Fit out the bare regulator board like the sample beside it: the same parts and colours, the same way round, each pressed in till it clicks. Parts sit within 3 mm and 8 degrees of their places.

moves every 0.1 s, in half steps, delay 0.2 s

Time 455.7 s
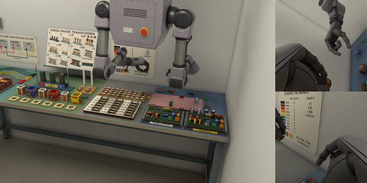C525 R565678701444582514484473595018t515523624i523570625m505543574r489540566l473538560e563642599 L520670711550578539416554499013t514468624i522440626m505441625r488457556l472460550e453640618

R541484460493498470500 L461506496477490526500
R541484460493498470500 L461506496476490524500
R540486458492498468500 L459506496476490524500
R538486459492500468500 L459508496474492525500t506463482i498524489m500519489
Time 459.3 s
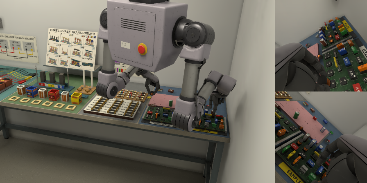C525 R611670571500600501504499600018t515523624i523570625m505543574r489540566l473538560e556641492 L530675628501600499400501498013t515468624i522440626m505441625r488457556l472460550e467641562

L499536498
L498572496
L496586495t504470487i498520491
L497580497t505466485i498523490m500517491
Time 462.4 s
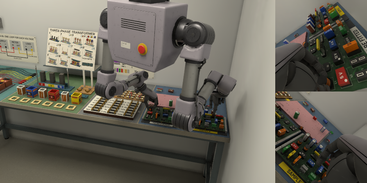C525 R611670570500600501504499600018t515523624i523570625m505543574r489540566l473538560e556641491 L529703627502600499400502498013t515469624i522440626m505442625r488457556l472460550e465641561

L492522493
L491526491t507457476i498525488
L489530490
L489534490
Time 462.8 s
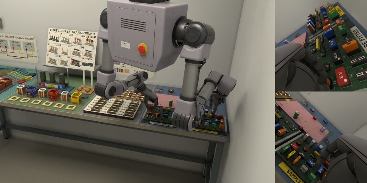C525 R611670570500600501504499600018t515523624i523570625m505543574r489540566l473538560e556641491 L529703627502600500400502498013t515468624i522440626m505442625r488457556l472460550e465641561

hold
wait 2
L492524493
L496516495
L499508498
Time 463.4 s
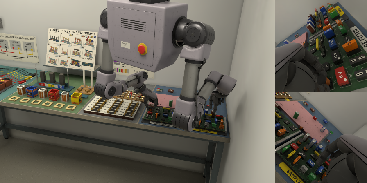C525 R611670571500600501504499600018t515523624i523570625m505543574r489540566l473538560e556641491 L529703627503600500400503498012t515468623i522440625m505441625r488457556l472460550e464641560

L500502500t504466485i498520492m500516491
L501500502t501488496i499507498m500506497
Lt500500499i500499500m500500499
Lt500500499m500499500
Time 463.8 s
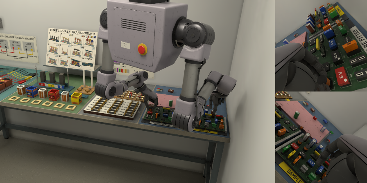C525 R611670570500600501504499600018t515523624i523570625m505543574r489540566l473538560e556641492 L529703627501600499400501498013t514468623i522440626m505441625r488457556l472460550e465641561

Lt500500499i500499500m500499500
Lt500499500m500499500
Lt500502500i500498500m500497500
Lt500505501i501493499m500492500r500501503l500501503
Lt500507501i501491499m500492500r500502506l501502505
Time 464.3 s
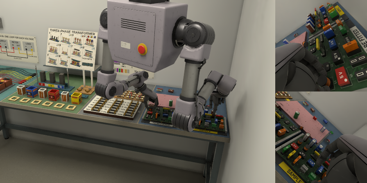C525 R611670570500600501504499600018t515523624i523570625m505543574r489540566l473538560e556641492 L529703627501600499400501498017t515471623i522438626m505440625r488457556l472460550e465641561

Lt500504501i501495500r500502508l501503506
L499500498t500501500i500499500l500501505
L499492498r500501504l500500504
L500484500
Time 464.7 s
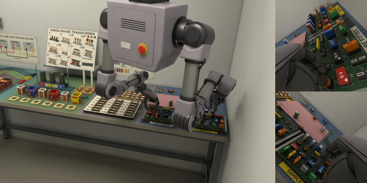C525 R611670570500600501504499600018t515523624i523570625m505543574r489540566l473538560e556641492 L529703627501600499400501498031t515477624i523430625m505431625r489459561l473462555e465641561

L500472500t500499500r500500502
L500458500
L500444500
L501436502
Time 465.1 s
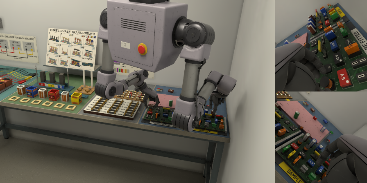C525 R611670570500600501504499600018t515523624i523570625m505543574r489540566l473538560e556641491 L529699627501600499400501498030t515476624i522431625m505431625r489460565l473462559e465641561

L501432502
L500436500
L500460500
hold
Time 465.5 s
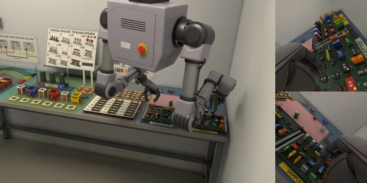C525 R611670570500600501504499600018t515523624i523570625m505543574r489540566l473538560e556641491 L529686627501600499400501498030t515475624i522431625m505431625r489460566l473462559e465641560

hold
hold
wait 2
Lt500504501i500495501m500504498
Lt500515503i502484503m500516487
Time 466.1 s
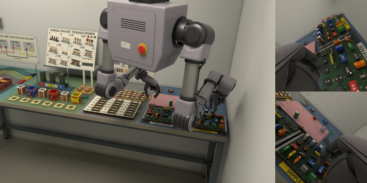C525 R611670570500600501504499600018t515523624i523570625m505543574r489540566l473538560e556641491 L529681627501600499400501498030t515475624i522431625m505431625r489460566l473462559e465641560

Lt500527501i502473501m500525467
Lt501531498i503472498m500519462
Lt501523497i502481497m500508470
Lt500512497m500501482
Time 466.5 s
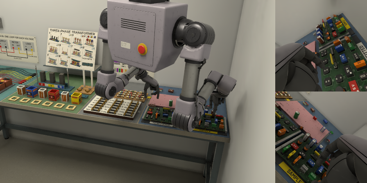C525 R611670570500600501504499600018t515523624i523570625m505543574r489540566l473538560e556641491 L529681627501600499400501498050t515495626i524409628m505453601r489460566l473462559e465641561

Lm500501491
Lm500500495
Lm500500498
hold
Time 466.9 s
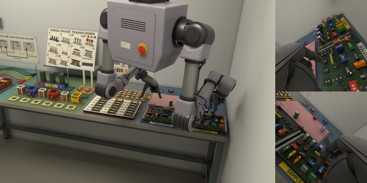C525 R611670570500600501504499600018t515523624i523570625m505543574r489540566l473538560e556641491 L529681627501600499400501498071t515512623i526396625m505457576r489460566l473462559e465641561

hold
L496508521502486499500t500491502i500503501
L494518544501470497500t500488502i499507501
L490522555501464497500t500486501i499510500
L490522557502464499500t500488496i499510500
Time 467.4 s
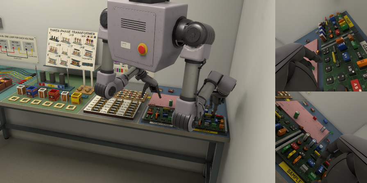C525 R611670570500600501504499600018t515523624i523570625m505543574r489540566l473538560e556641491 L529682630502600499400501491066t515508624i526398626m505456575r489460566l473462559e464641561

L491522554502464499500t500490492i499509496
L491524554504464498500t500491488i499509492
L490524555504464498500t500493490i499510488
L491522552503464497500
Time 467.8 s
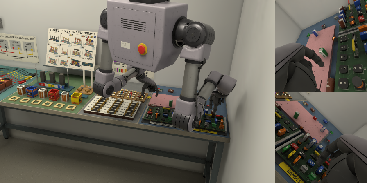C525 R611670570500600501504499600018t515523624i523570625m505543574r489540566l473538560e556641491 L527687642503600500406503465042t515491619i524413624m505456575r489460566l473462559e462641566

L491522554503462497500t500497495i500504493
L491522554502464499500t500498499i500501500
L491522554502464499500t500491498i499509498m500500497r500500498l500500499
L491522554502464499500t500499500i500501499m500500499r500501500l500500501
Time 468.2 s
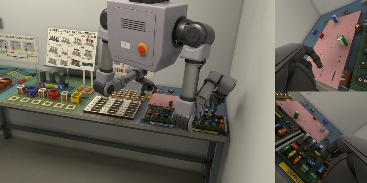C525 R611670570500600501504499600018t515523624i523570625m505543574r489540566l473538560e556641491 L525692654504600503419505441031t515485610i524422612m505456575r489460566l473462559e462641569

L491522552504464498500t501495499i500505498m500500499r500500499l500500499
L491522554504464498500t500504499i500496498m500500502r500500501l500500501
L493522553502464499500m500500501
L491522554502464499500
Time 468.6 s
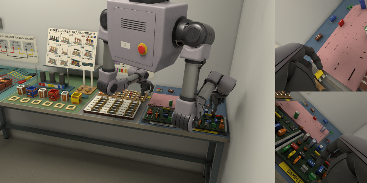C525 R611670570500600501504499600018t515523624i523570625m505543574r489540566l473538560e556641491 L523697666505600505438507422025t516481609i523426611m505456573r489460565l473462559e466642574

L491522552502464499500
L492520550502466499500
L497512532503478501500
hold
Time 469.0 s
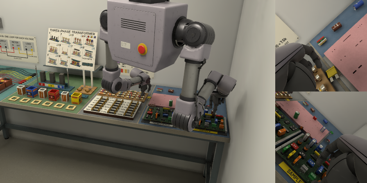C525 R611670570500600501504499600018t515523624i523570625m505543574r489540566l473538560e556641491 L521702678505600506461508408030t515484608i524423610m505456574r489460566l473462560e471642581

hold
hold
hold
hold
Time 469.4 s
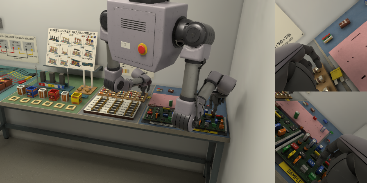C525 R611670570500600501504499600018t515523624i523570625m505543574r489540566l473538560e556641491 L521703680504600508467508406030t515484608i524423610m505456574r489460566l473462560e474642583

L522520505
L542540512
L540540511
L520534506
L504528500
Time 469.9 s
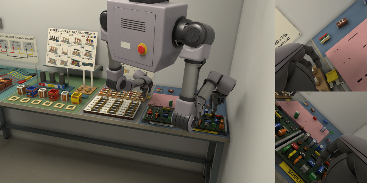C525 R610670570500600501504499600018t515523624i523570625m505543574r489540566l473538560e556641492 L525707681504600508467508406030t515484608i524423610m505456574r489460566l473462560e479641586

L502520499
L502510499
hold
L500502500
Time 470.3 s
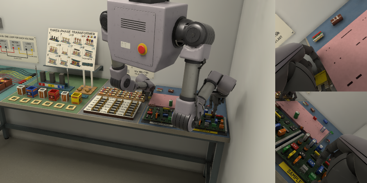C525 R611670570500600501504499600018t515523624i523570625m505543574r489540566l473538560e556641492 L528713682504600508467508406030t515484608i524423610m505456574r489460566l473462560e482640588

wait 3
Lt500499500i500502500
Lt500495500i499505500
hold
Li499505500
Lt500496500i499505500
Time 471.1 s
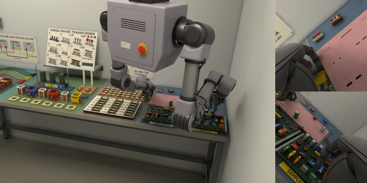C525 R611670570500600501504499600018t515523624i523570625m505543574r489540566l473538560e556641491 L528713682504600508467508406026t515482608i523425610m505456574r489460566l473462560e483640588

Li499505500
Lt500497500i499505500
Lt500497501i499505500
Li499505500
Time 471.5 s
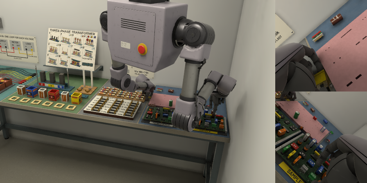C525 R611670570500600501504499600018t515523624i523570625m505543574r489540566l473538560e556641491 L528714682504600508467508406019t515478608i523431610m505456574r489460566l473462560e483640588

Lt500501500i500501499
Lt501498499i500503498m500500498r500500498l500500498
Lt501497498i500503498m500500497r500500497
Lt501495499i500504499m500500497l500500497
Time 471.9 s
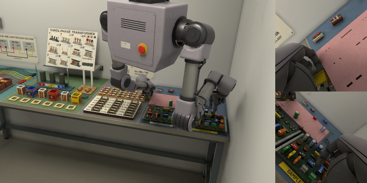C525 R611670570500600501504499600018t515523624i523570625m505543574r489540566l473538560e556641491 L528713682504600508467508406017t515477609i523434610m505456574r489460566l473462560e483640588

Li500504499m500500497r500500497
Li499505499m500500497r500500497l500500498
Lm500500497l500500498
Lt501496499m500500497r500500497l500500498
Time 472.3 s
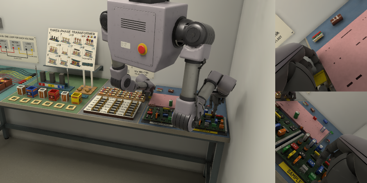C525 R611670570500600501504499600018t515523624i523570625m505543574r489540566l473538560e556641491 L528713682504600508467508406014t515475608i522436609m505456570r489460562l473462556e483640588

L499500498m500500497l500500498
L501482497
L510464498496500502500m500500497r500499498l500499498
L541458493490504511500
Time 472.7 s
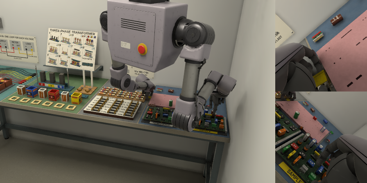C525 R611670570500600501504499600018t515523624i523570625m505543574r489540566l473538560e556641491 L528713682504600507467508406014t516475608i522436609m505456566r489460559l473462554e483640588

L569464487484510518500t500496499m500499498r500499499
L565488488486510517500i499505499m500499500r500498499l500499499
L541512493490506511500t500497499i500503500r500499500l500499500
L518522496494502507500t501498499m500500502r500500502l500500501
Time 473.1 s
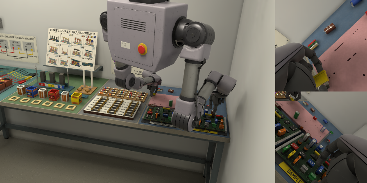C525 R611670570501600501504499600018t515523624i523570625m505543574r489540566l473538560e556641492 L538705680495600500462498407014t515475609i522437609m505456564r488459557l473461552e489639588

L505520498m500501503l500501502
L502514499m500501503r500501502
hold
hold
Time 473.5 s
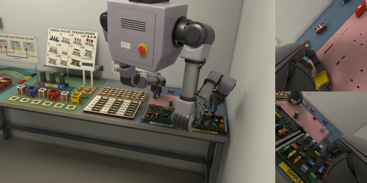C525 R611670570500600501504499600018t515523624i523570625m505543574r489540566l473538560e556641492 L541709679491600496461493408014t516475609i522437610m505456566r488458559l473461553e496637591

hold
Lt500498499m500500501r500500501l500500501
Lt500500499i500499499m500500502r500500502l500500502
Lt500505501i501493500m500500505r500501505l500501504
Lt500507501i501489500m500500506r500501505l500501504
Lt500508501i501490500r500501504l500501503
Lr500500502l500500502
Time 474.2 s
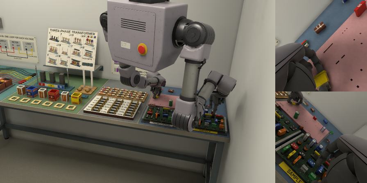C525 R611670570500600501504499600018t515523624i523570625m505543574r489540566l473538560e556641491 L541710679491600496461493408016t516476609i523435609m505456570r489459562l473462556e496637592

Lt500503499i500498500
Lt500501498
L500498500
L500488500t500500498
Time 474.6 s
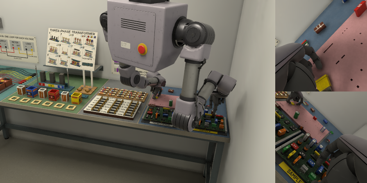C525 R611670570500600501504499600018t515523624i523570625m505543574r489540566l473538560e556641491 L541710679491600497461493408028t516484610i523425609m505456574r489460566l473462559e496637592

L500478500501500497500t500499499
L499470498506498493500
L498468496510494489500
L498472495513492485500
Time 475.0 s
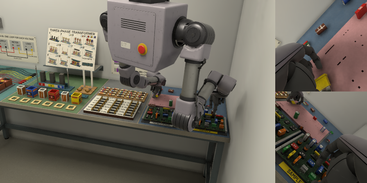C525 R611670570500600501504499600018t515523624i523570625m505543574r489540566l473538560e556641491 L541707679492600497461494408028t516483608i523425609m505456574r489460566l473462560e495638591

L498478496514492483500
L499488498510494489500t499500500
L499496498505498496500
Lt500500501
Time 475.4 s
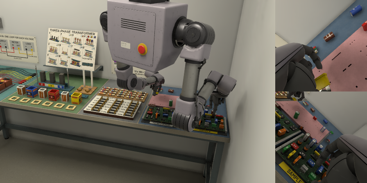C525 R611670570500600501504499600018t515523624i523570625m505543574r489540566l473538560e556641491 L541701678502600506466506406027t516483607i523425609m505456574r489460566l473462560e491640584

Lt500500501
L498502501
hold
hold
